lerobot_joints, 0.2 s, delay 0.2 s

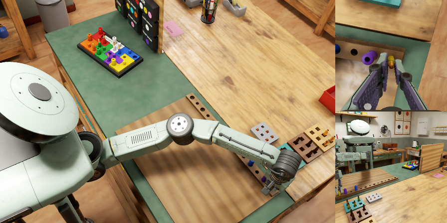R joints 11 109 93 51 -96 -97 -75, 790 -389 958, 19 4 -98, 23 -97 0, 12. Torso joints 593. Base. Camera 163 -593 2079, 33 49 -81, 86 -50 4
{"j1.pos": 11.0, "j2.pos": 109.1, "j3.pos": 92.7, "j4.pos": 51.3, "j5.pos": -95.5, "j6.pos": -96.8, "j7.pos": -74.7, "grip.pos": 10, "t1.pos": 593.1, "forward.pos": 0.0, "left.pos": 0.0, "turn_left.pos": 0.0}

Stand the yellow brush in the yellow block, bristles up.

{"j1.pos": 11.9, "j2.pos": 110.1, "j3.pos": 92.1, "j4.pos": 49.2, "j5.pos": -95.5, "j6.pos": -98.3, "j7.pos": -73.6, "grip.pos": 6, "t1.pos": 593.3, "forward.pos": 0.0, "left.pos": -0.2, "turn_left.pos": 0.0}
